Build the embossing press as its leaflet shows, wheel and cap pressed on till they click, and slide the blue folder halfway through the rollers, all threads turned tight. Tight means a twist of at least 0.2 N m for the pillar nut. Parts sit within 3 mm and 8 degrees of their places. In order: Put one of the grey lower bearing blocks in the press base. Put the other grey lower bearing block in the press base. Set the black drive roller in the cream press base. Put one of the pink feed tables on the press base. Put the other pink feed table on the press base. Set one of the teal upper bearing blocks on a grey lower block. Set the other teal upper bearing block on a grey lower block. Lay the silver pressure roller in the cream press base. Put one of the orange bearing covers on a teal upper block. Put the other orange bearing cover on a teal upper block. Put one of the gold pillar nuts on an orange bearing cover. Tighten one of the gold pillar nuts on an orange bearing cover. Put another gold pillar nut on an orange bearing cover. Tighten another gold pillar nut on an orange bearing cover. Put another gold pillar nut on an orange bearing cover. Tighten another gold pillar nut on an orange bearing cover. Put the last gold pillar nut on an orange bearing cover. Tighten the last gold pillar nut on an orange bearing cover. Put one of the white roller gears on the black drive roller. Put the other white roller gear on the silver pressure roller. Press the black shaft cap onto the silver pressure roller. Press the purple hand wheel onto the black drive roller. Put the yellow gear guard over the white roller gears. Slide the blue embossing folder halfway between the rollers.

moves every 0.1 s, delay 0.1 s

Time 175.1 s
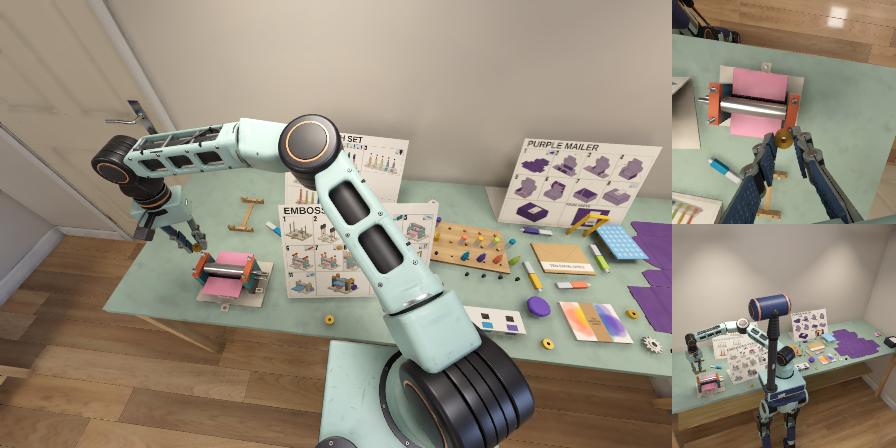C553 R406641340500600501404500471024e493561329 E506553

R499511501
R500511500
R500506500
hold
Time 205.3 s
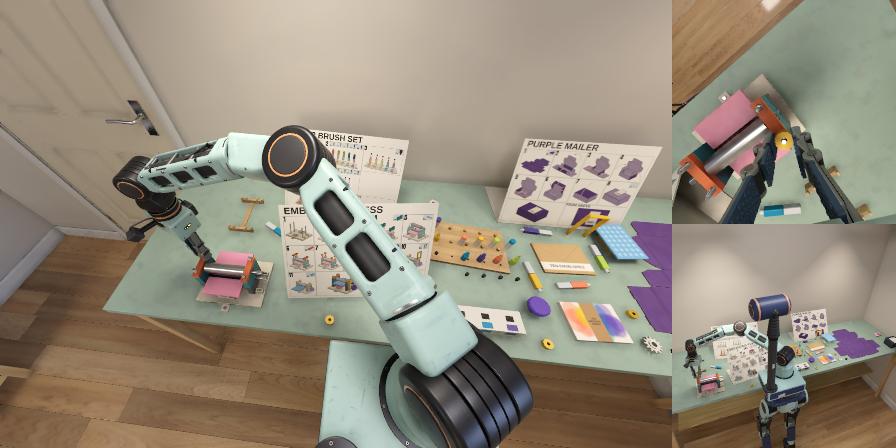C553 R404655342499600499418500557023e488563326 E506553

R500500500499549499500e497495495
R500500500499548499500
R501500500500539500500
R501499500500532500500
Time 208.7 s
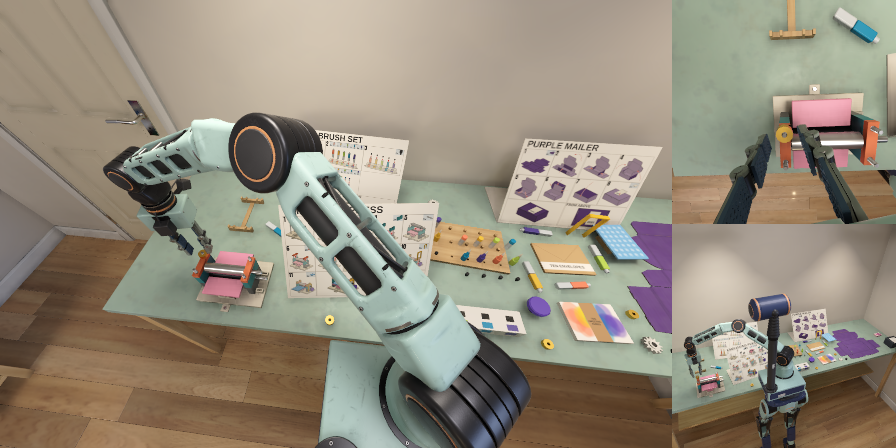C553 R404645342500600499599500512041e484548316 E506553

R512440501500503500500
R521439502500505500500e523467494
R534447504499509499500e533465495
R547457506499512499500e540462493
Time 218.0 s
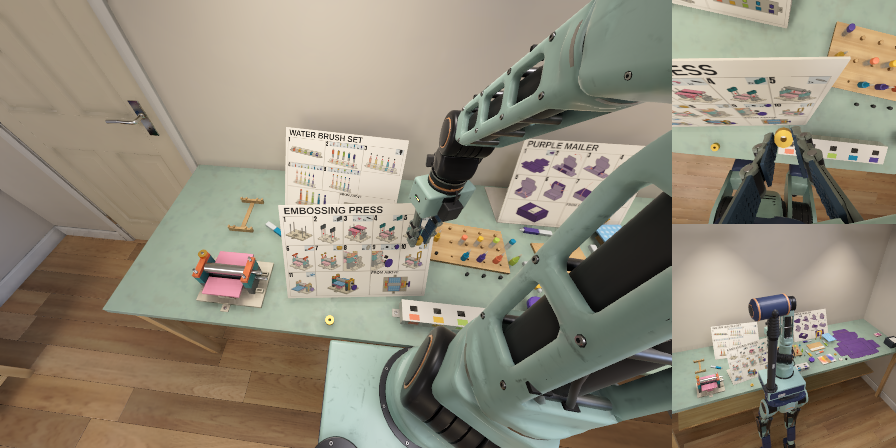C553 R548625335501600500594499533024e542498267 E506553

R449500503500468501500
R449500500500467501500
R448500498500467501500
R447500497500467501500
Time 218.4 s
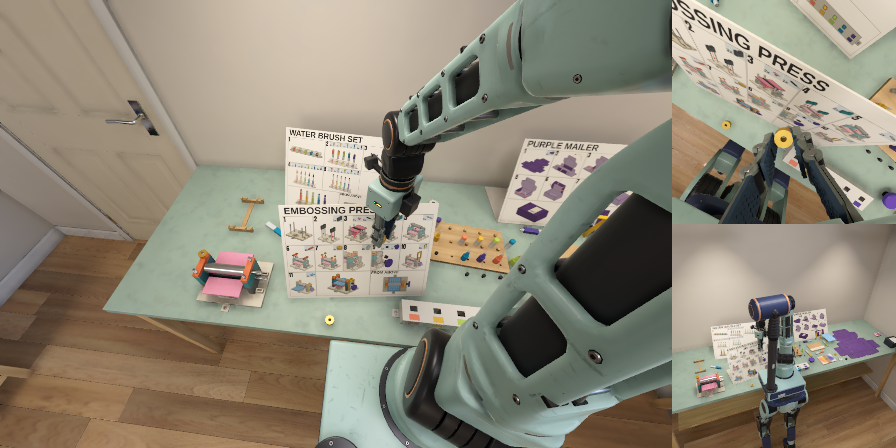C553 R526625335501600500566500575024e539498269 E506553

R448500496500468501500e501502511
R449500496500468501500e503503516
R448500497500467501500
R447500496500467500500
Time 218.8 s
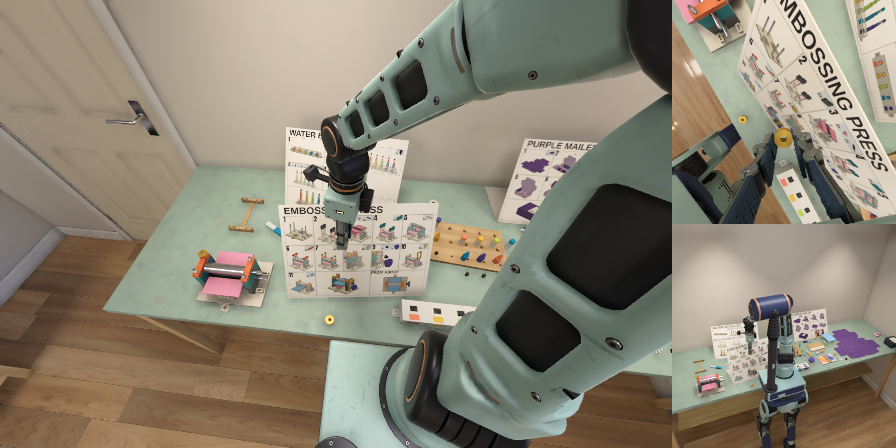C553 R500625333500600500516500599024e539500277 E506553

R447500496500467500500
R448500496500467501500
R449500497500468501500
R448500496500467501500
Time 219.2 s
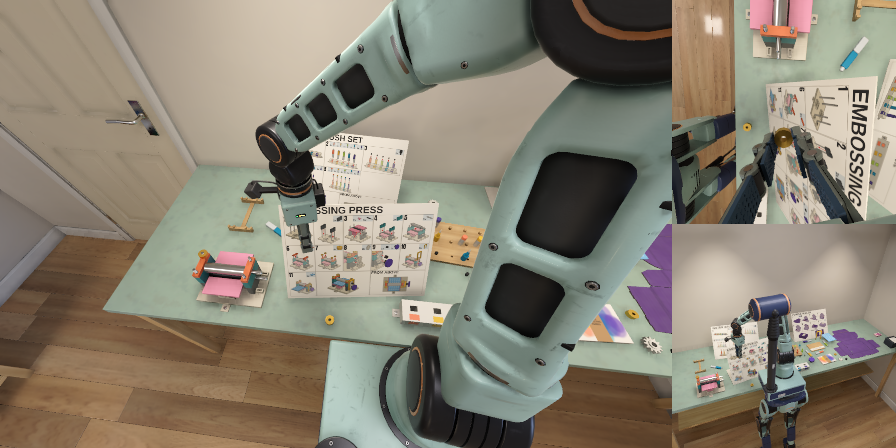C553 R480625332501600500472500596024e537503287 E506553

R447501496500467501500
R448500496500468501500
R447500496500467501500
R447500496501467501500
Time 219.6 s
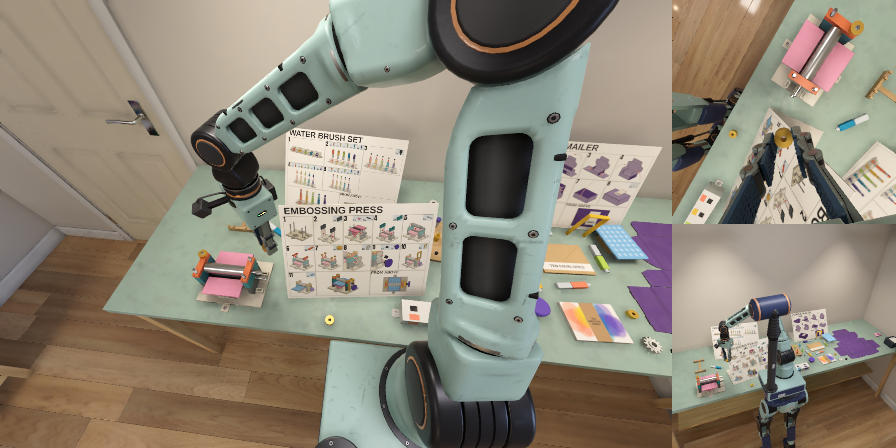C553 R457625330500600500429500570024e530511302 E506553

R448500496501467501500
R448500495500467501500
R448502496500467500500
R448504496501467500500
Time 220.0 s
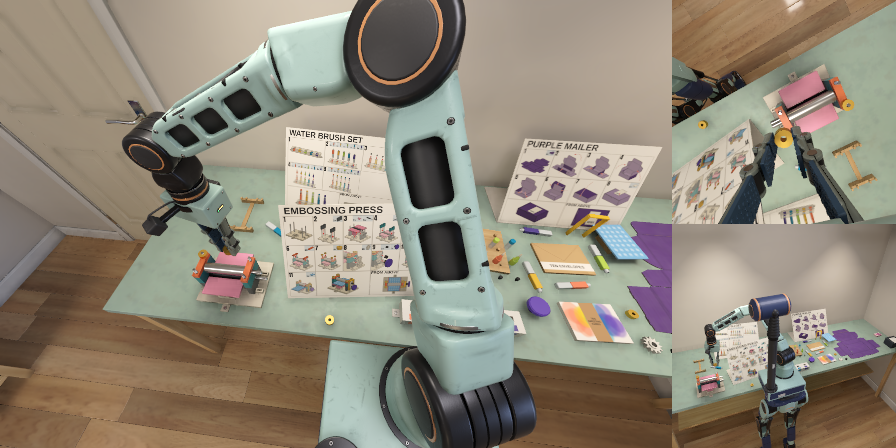C553 R434625328501600500404501526024e517522313 E506553

R447508496501467501500
R447515496501467501500
R455526497500471501500e463539508
R468537498500479501500e472536507
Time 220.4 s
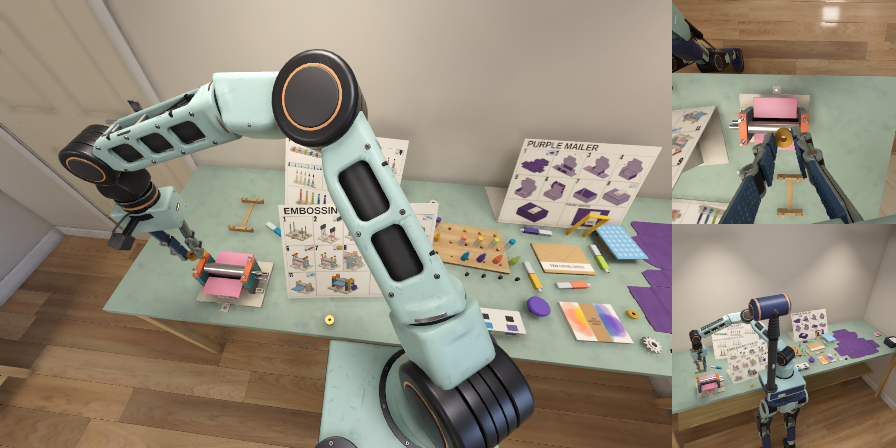C553 R409632326501600500404501472024e494542319 E506553

R482537499501489502500e483525505
R492529500501496502500
R499517500
hold
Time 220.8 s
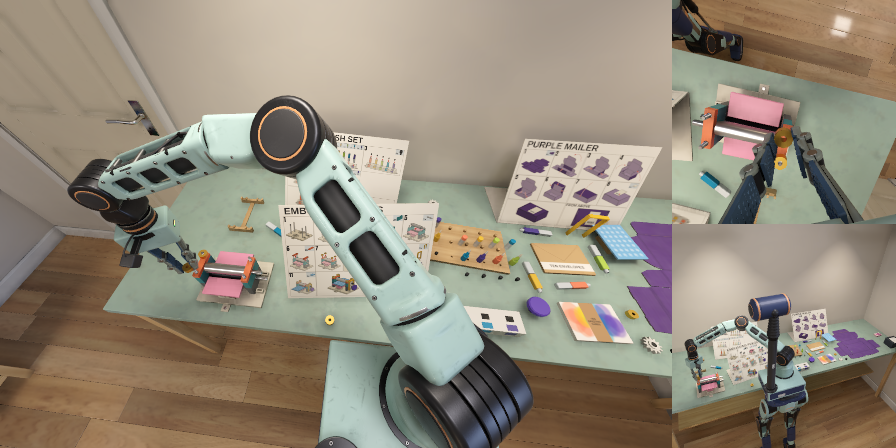C553 R404645325500600501407500463024e489550321 E506553

hold
R500499500500500500500
R500500500
R499501501
R498501503
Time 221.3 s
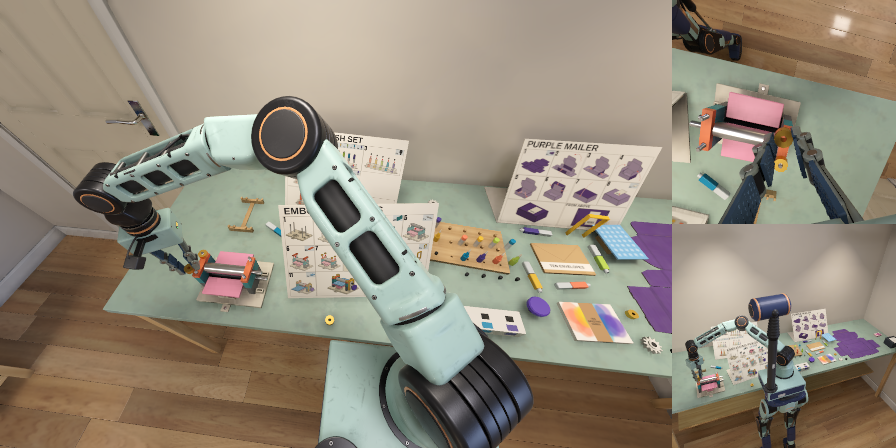C553 R404645326500600501407500463024e489550321 E506553

R498502504
R498502504
R497502505
R497501505
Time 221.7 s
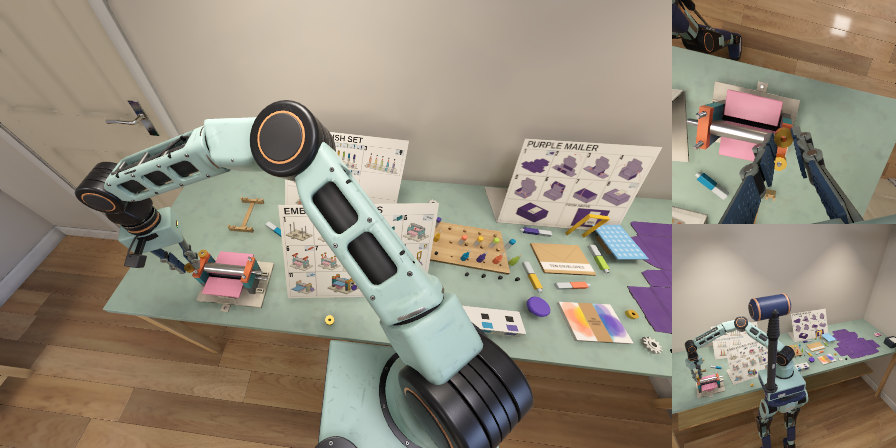C553 R403646327500600500407500463024e488551321 E506553

R498502505
R499503503
R499504501
R499505500
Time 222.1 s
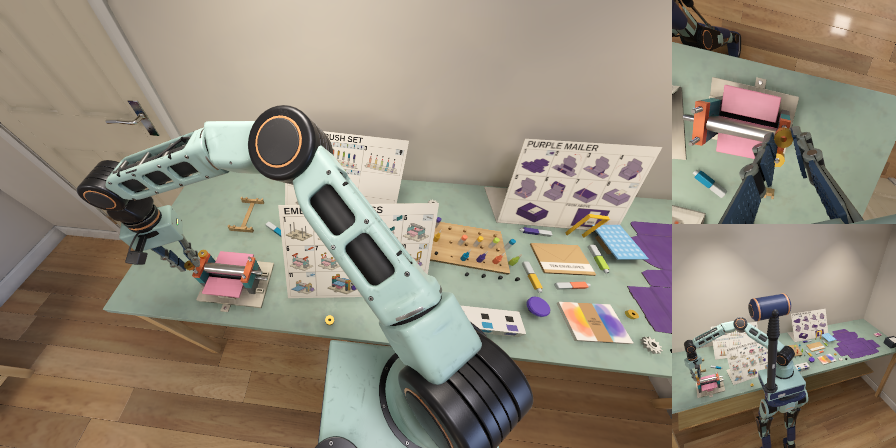C553 R402647329500600500407500463024e487553321 E506553

R500506500
R500506500499499500500
R500505500
R500505501500500500500
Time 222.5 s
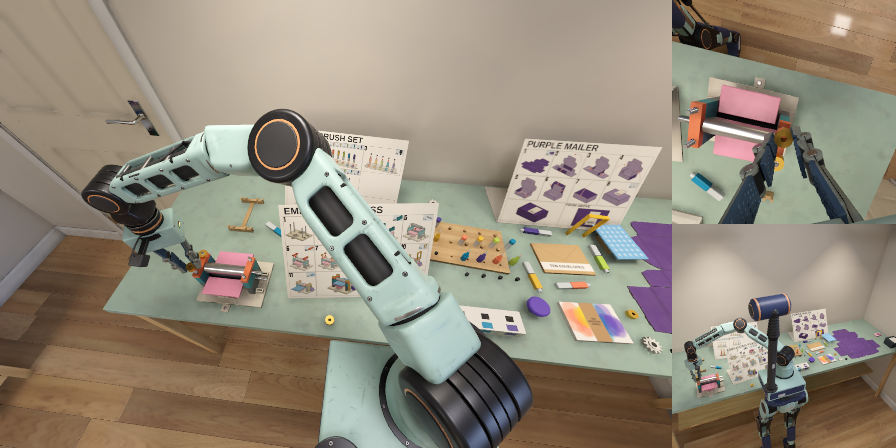C553 R402649329500600500407500462024e486554322 E506553

R500505500
R500506499
R500506500
R500505500
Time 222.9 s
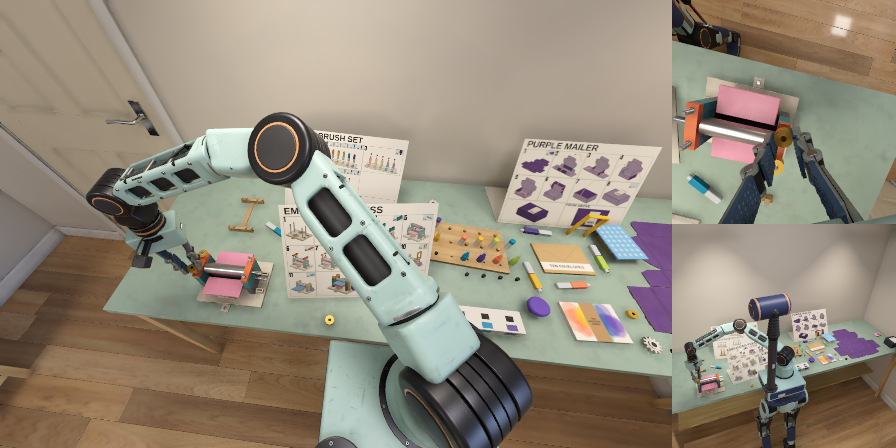C553 R402652329500600500407500462023e486555322 E506553

R500505500
R500504500
hold
hold
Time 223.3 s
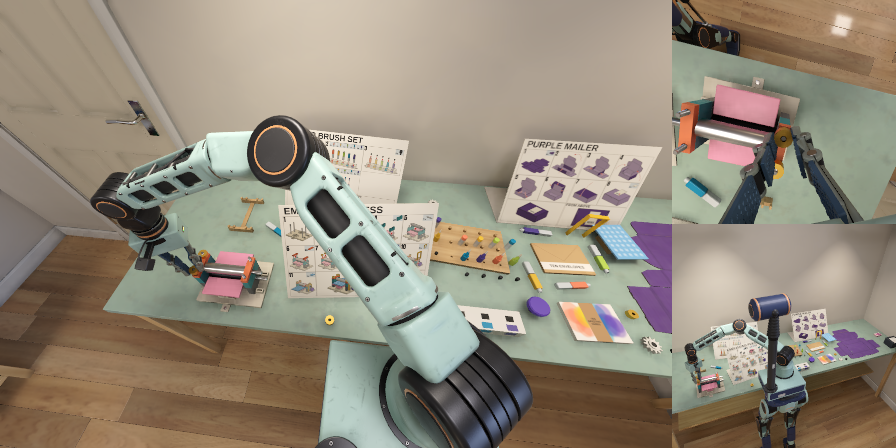C553 R402654329500600500407500462023e485556322 E506553

R500501500500524500500
R501501501500549500500
R501501501500557500500
R500501501500558500500e496493493
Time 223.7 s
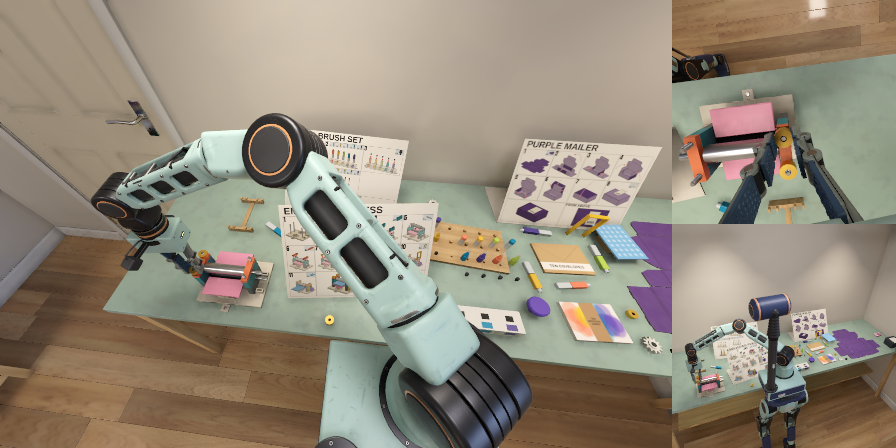C553 R402654329500600500400500508023e485554321 E506553

R500501501500558500500
R500501501500557500500
R500501501500557500500
R500501501500558500500
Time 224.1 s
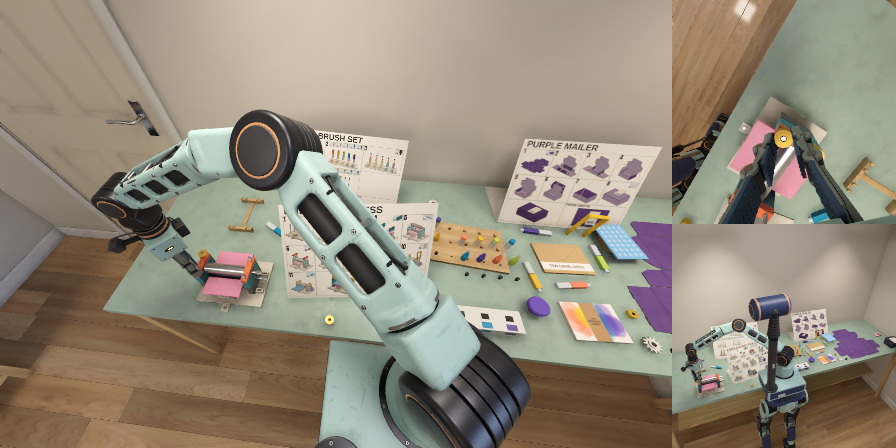C553 R402654329500600500442500582023e483550317 E506553

R499501501500557500500
R499501502500558500500
R499501502500558500500e494495490
R499501502500557500500
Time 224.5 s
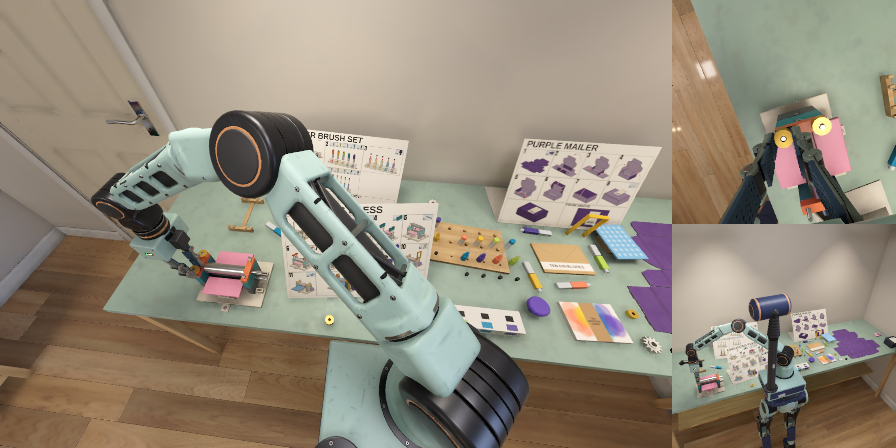C553 R403654328500600499536501593023e480546311 E506553

R499501502500557500500
R499500503501557500500
R499500503501557500500
R499500503501558500500
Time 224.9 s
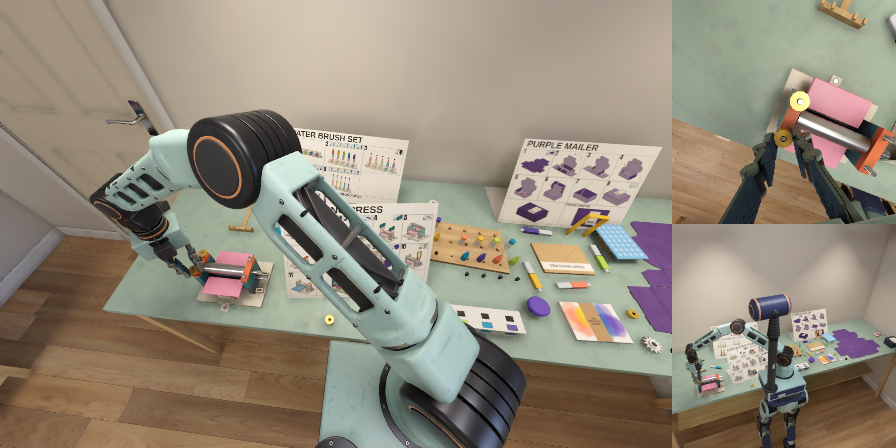C553 R402654328500600499594500533023e476543305 E506553

R500500504501558500500
R500500504501558500500
R500500504501558500500e493499489
R500500504501557500500
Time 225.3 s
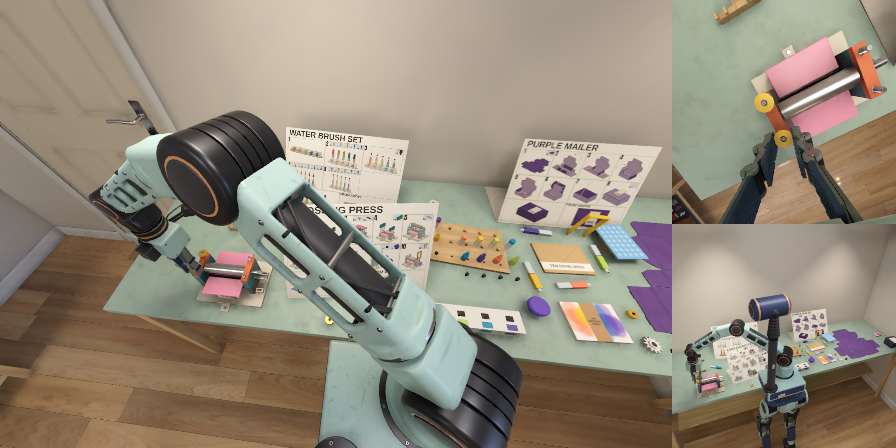C553 R402654328500600499586500449023e473542299 E506553

R500500504500558500500
R500500504500558500500
R501500504501557500500
R501500504501553499500
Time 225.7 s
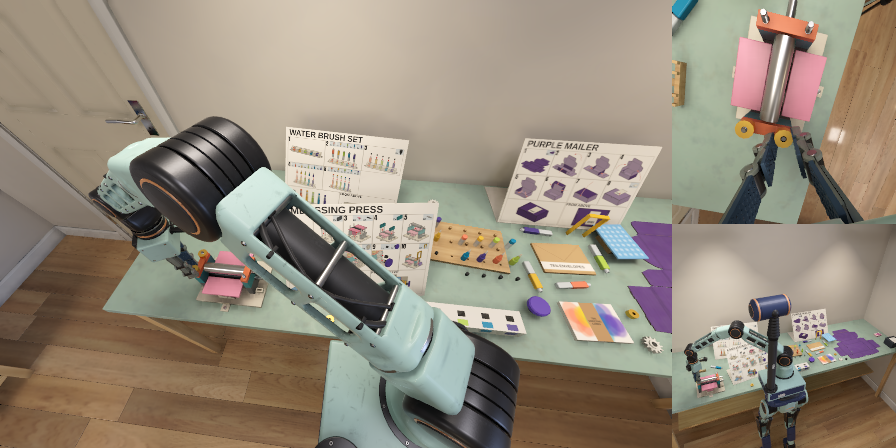C553 R402654328499600499527499404023e471541295 E506553

R501499503501534499500
R501499503
hold
hold
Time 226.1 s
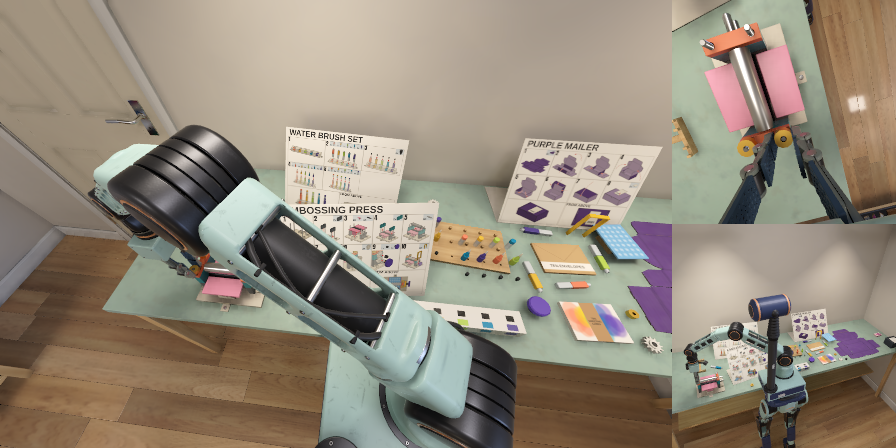C553 R402654328500600499486499401023e469541291 E506553

R500500500500500500500
hold
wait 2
R501500502501475500510
R501500503501450500509
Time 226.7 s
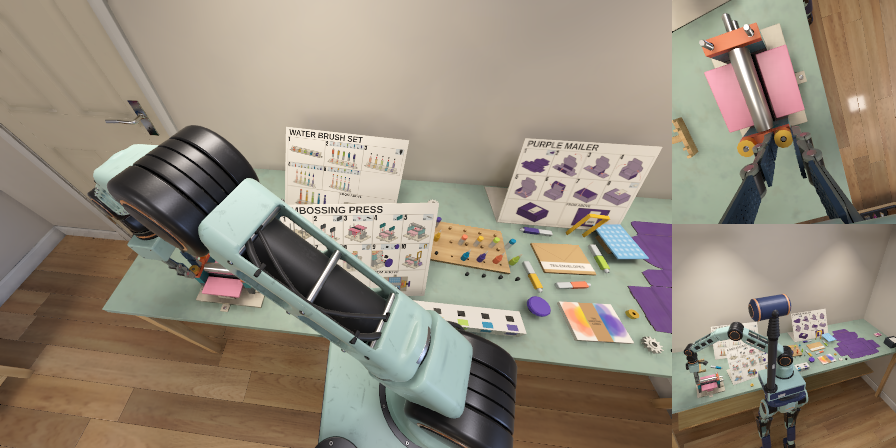C553 R402654328500600499486499401023e469541291 E506553

R501500503500441499500
R500500500500441499500
R500500500500441500500
R501500500500442500500
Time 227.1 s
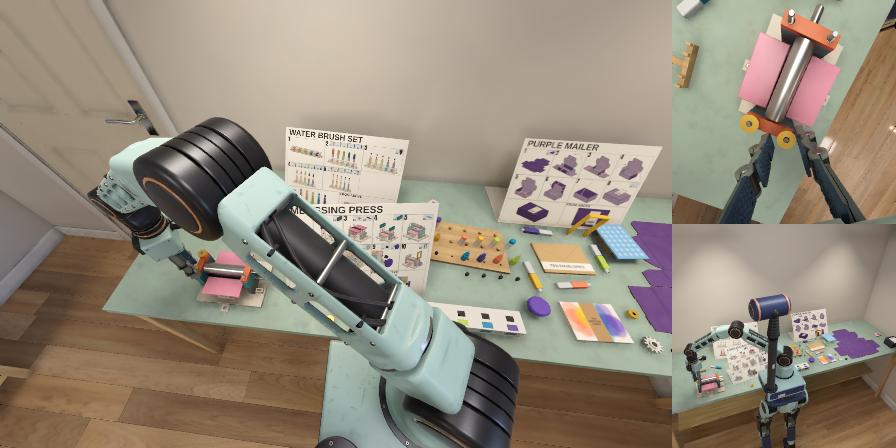C553 R402654329500600500562500422033e472542296 E506553

R500500499500442500500
R500500499500443500500
R500500500500442500500
R500501500500442499500
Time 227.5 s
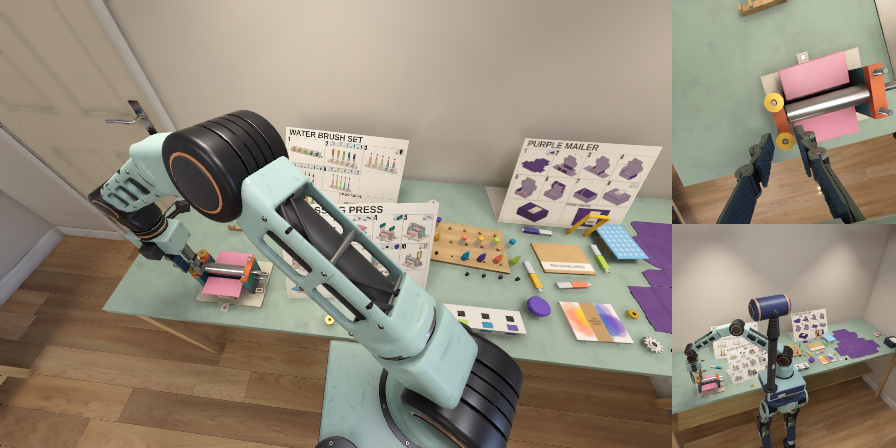C553 R402654329500600500600500509032e476542303 E506553

R500501499500442499500e508508516
R500500499500442500500
R500500500500442500500
R500500500500442500500
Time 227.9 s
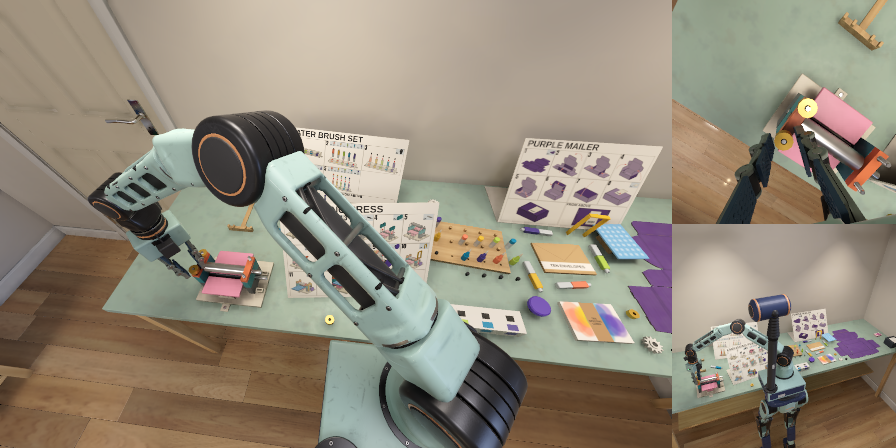C553 R402653329500600500555500583032e479545309 E506553

R500501500500443499500
R500500500500442499500
R500500499499442500500
R500500500500443500500
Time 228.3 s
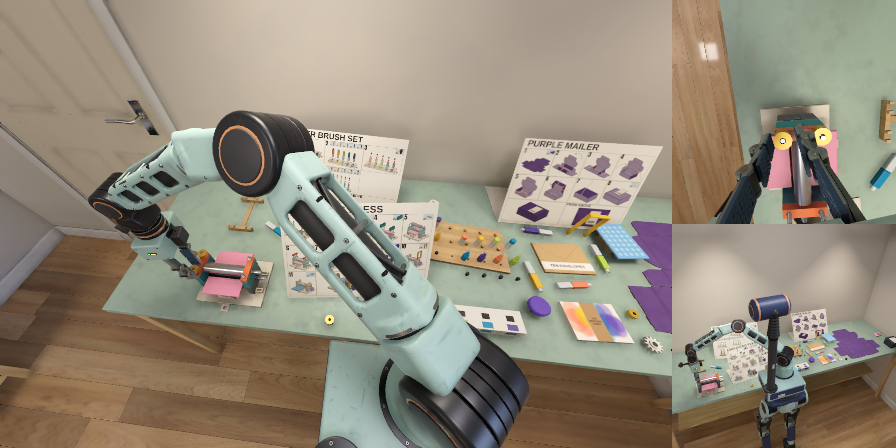C553 R402654329500600500481500598032e481548313 E506553

R500500500500442500500
R500501499500442500500
R500501500500442500500e506511512
R500500500500442500500
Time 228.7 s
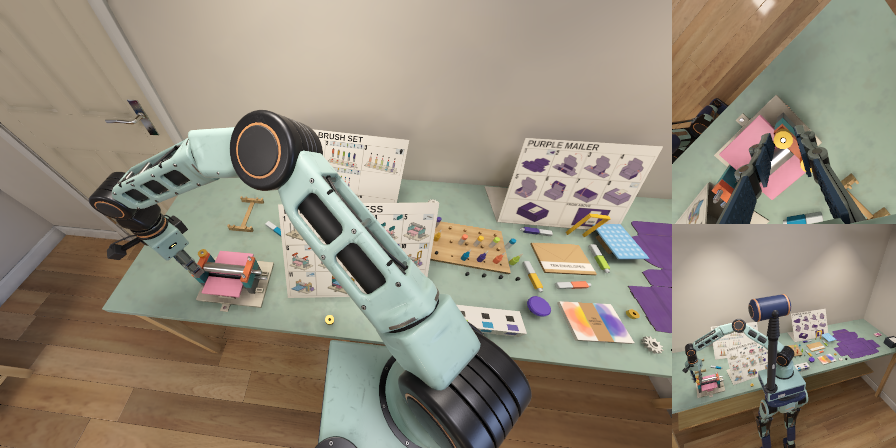C553 R402654329500600500407500538032e484553319 E506553

R500500500500443500500
R500500499500441500500
R500500500500441500500
R500501500500446500500e504511508
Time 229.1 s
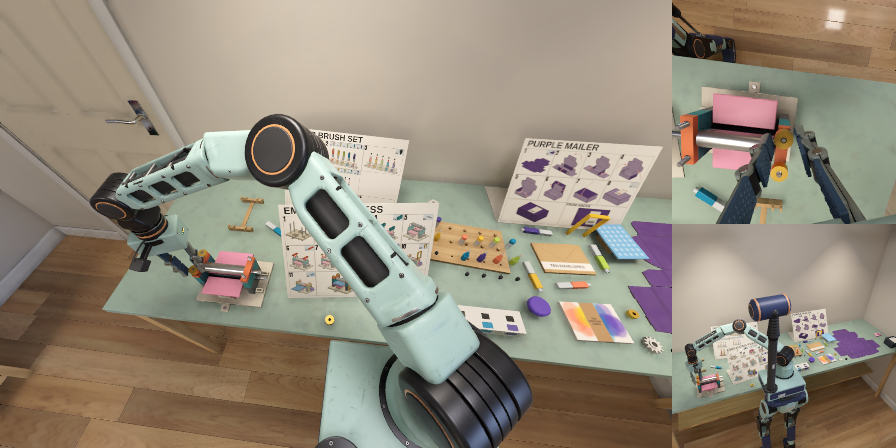C553 R402654329500600500412500452032e486557323 E506553

R500500500500467500500
R500500500500489500500
hold
hold
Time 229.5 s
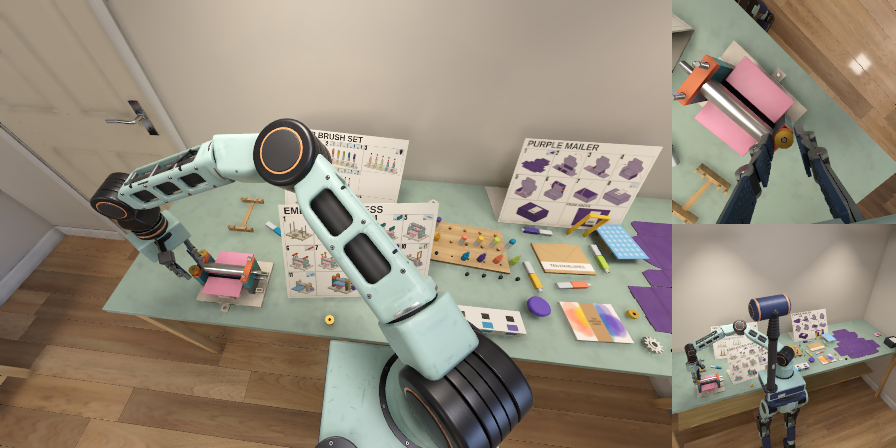C553 R402654329500600500439500421032e486559324 E506553

R500500500500525500481
R500500500500549500500
R500500500500557500500
R500500500500558500500e497491493
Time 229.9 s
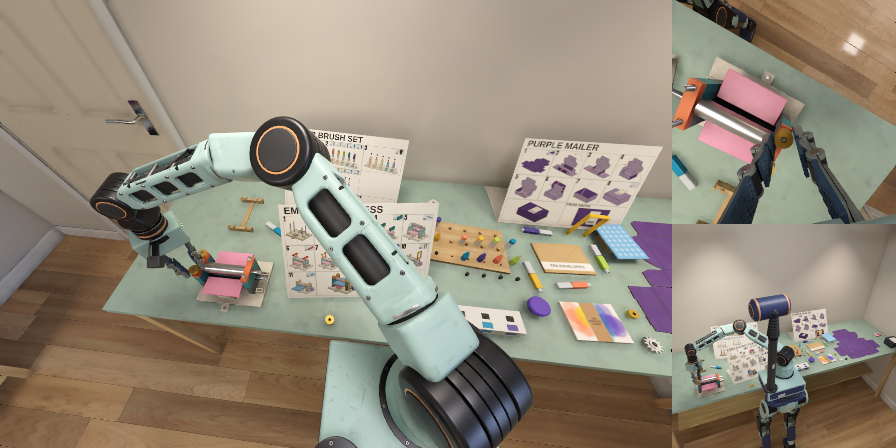C553 R402654329500600500415500448026e486557322 E506553

R500500500500558500500
R500500500500559500500
R500500500500558500500
R499500500500558500500
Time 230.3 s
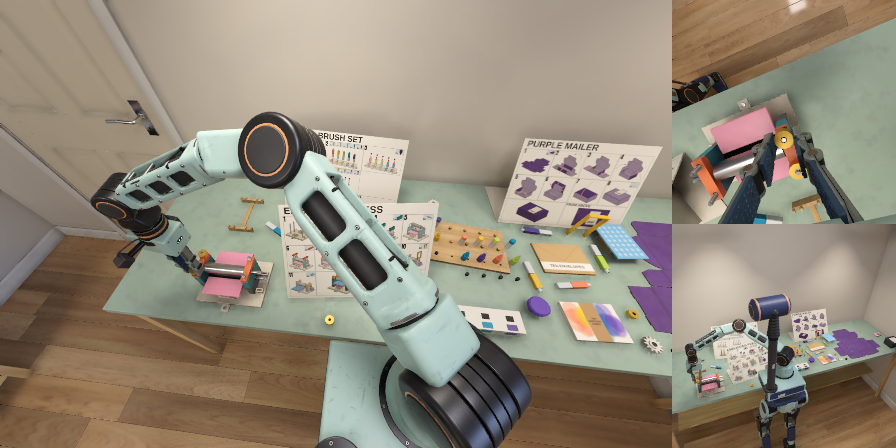C553 R402654329500600500406500533025e484552319 E506553

R499500500500558500500e495493491
R499500500500559500500
R499500501500559500500
R499500501500559500500
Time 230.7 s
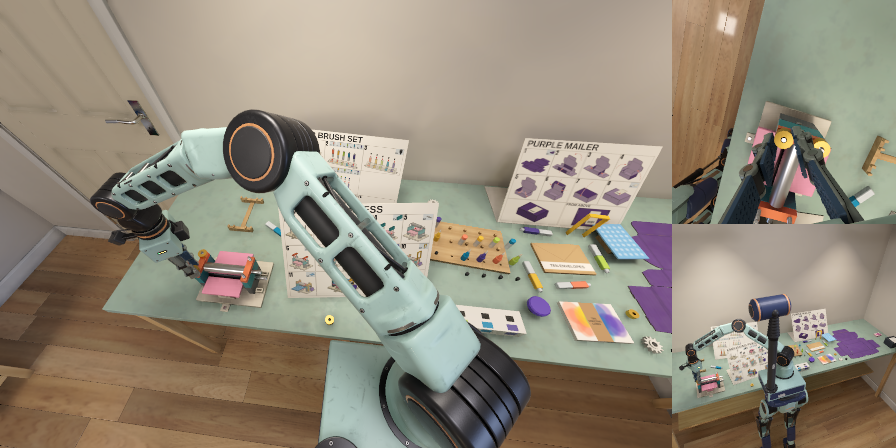C553 R402654328500600500466500594025e482548314 E506553

R499500501500558500500
R499499501500558500500
R499499502500558500500
R499499502500558500500e494495489
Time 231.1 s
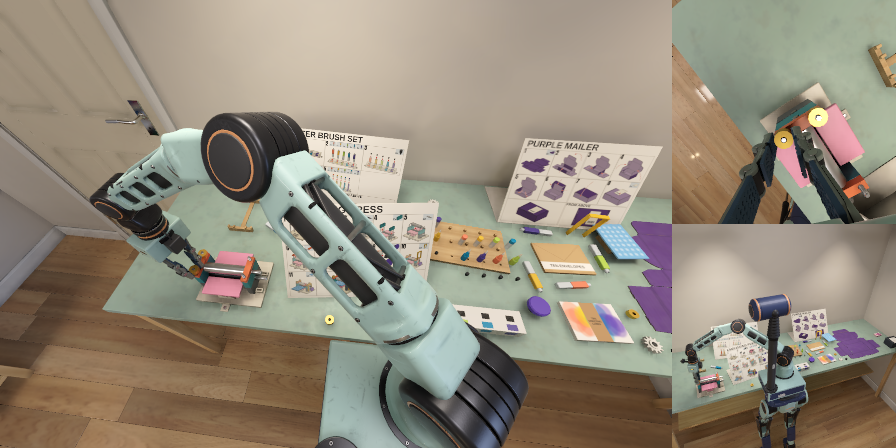C553 R402654328500600499551500586025e479545309 E506553

R499499502501558500500
R499499502501558500500
R499499503501559500500
R499499503501558500500
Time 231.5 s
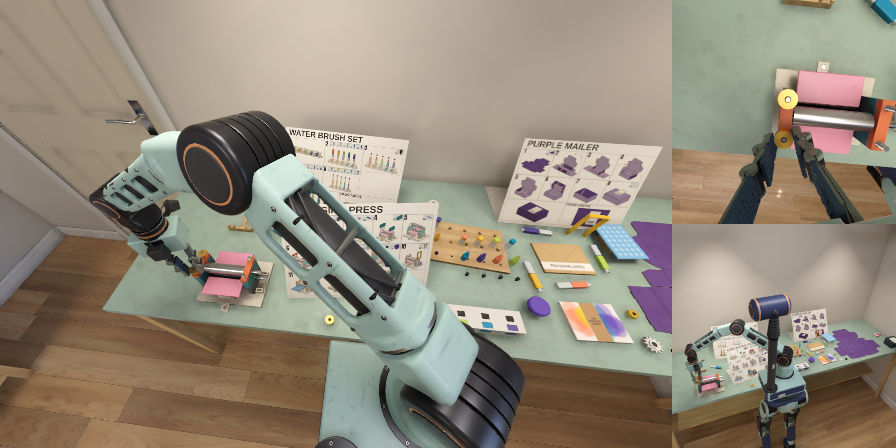C553 R402654328500600499600500503025e475543302 E506553

R500499503501558500500
R500499503501558500500e494497488
R500499503501558500500
R500499503501558500500
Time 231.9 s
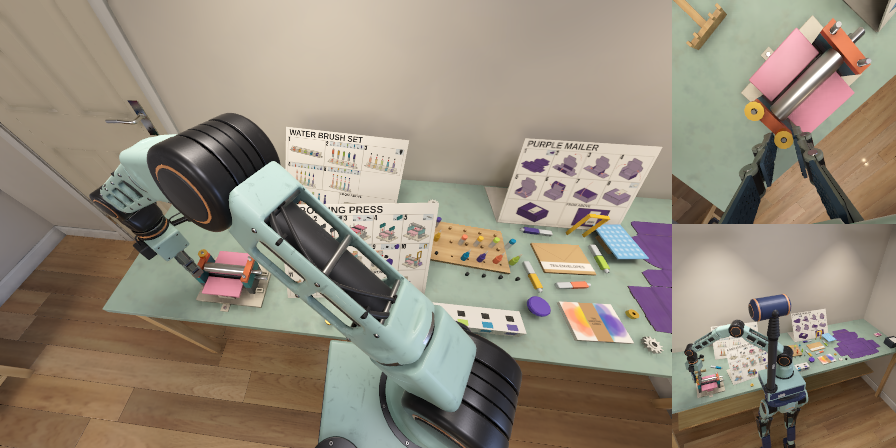C553 R402654328500600499574499432025e472542298 E506553

R500499503501558500500
R500498503501554500500
R500498503501534499500
R500498503501512499500
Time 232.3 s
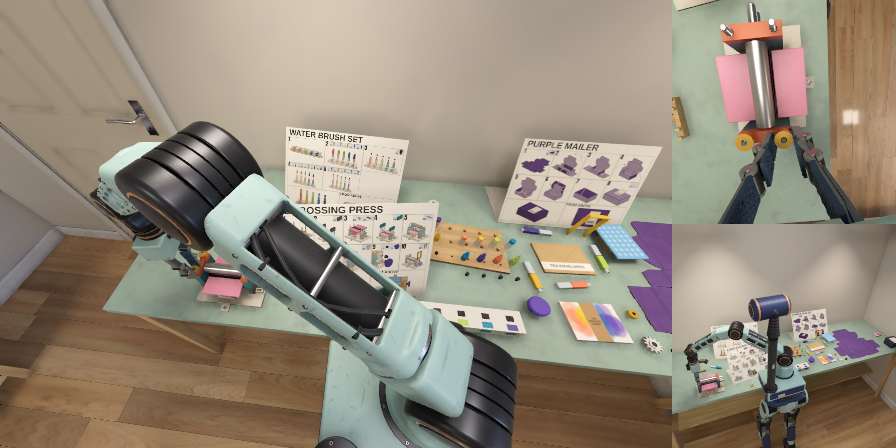C553 R402654328500600499497499400025e469541291 E506553

hold
hold
R500500500500500500500
hold
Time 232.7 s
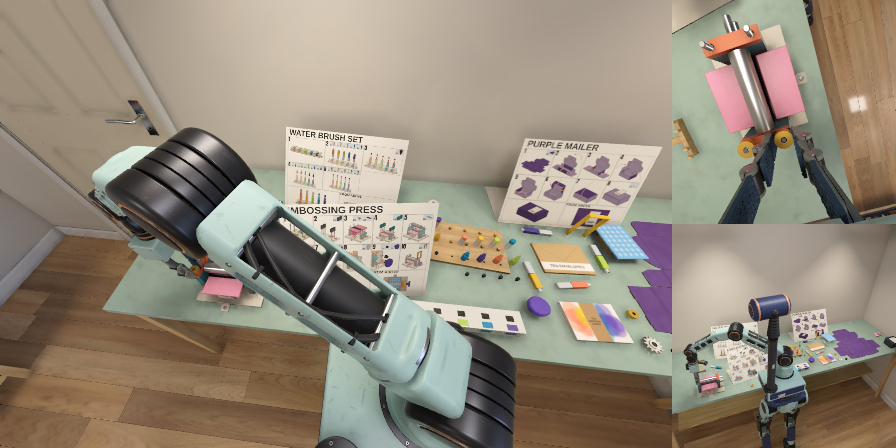C553 R402655328500600499485499401025e468542290 E506553

hold
hold
R500499501500474500510
R500499502500449500507
R501499502500442500500
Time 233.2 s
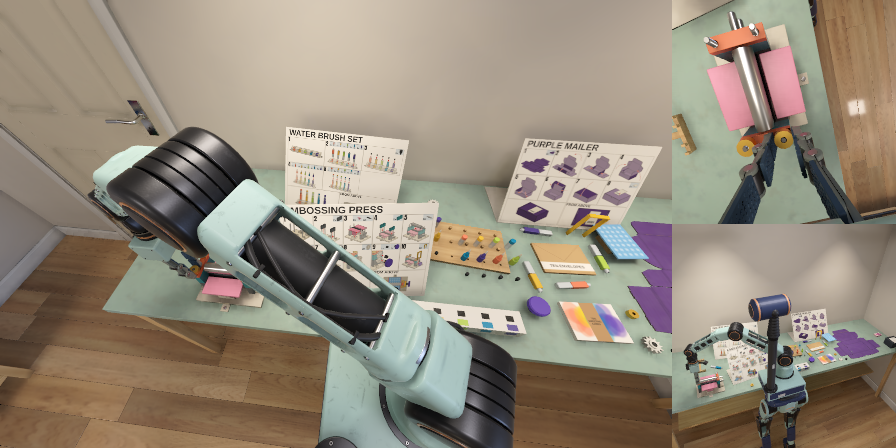C553 R402654328501600500501500400026e469542291 E506553

R501500500500442500500
R500500499500442500500
R500500500500442500500
R500501500500442500500
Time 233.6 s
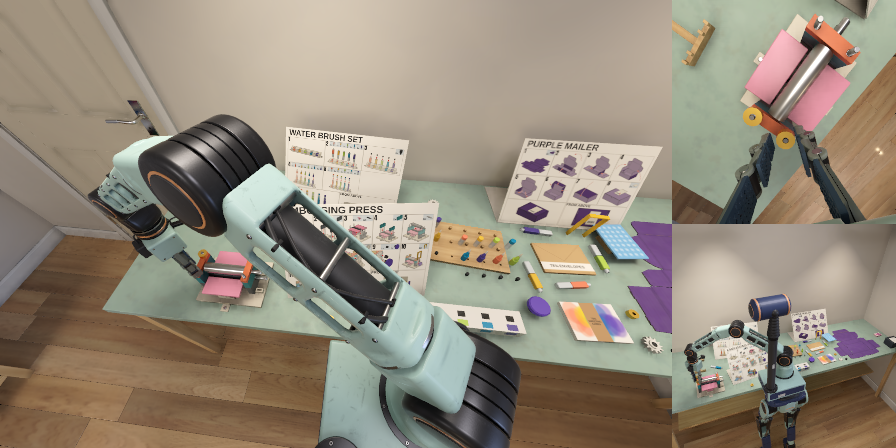C553 R402654328500600500584500446032e473542298 E506553

R500501500500442500500
R500500500500443499500
R501500500500442499500
R500501499499443500500e509506517
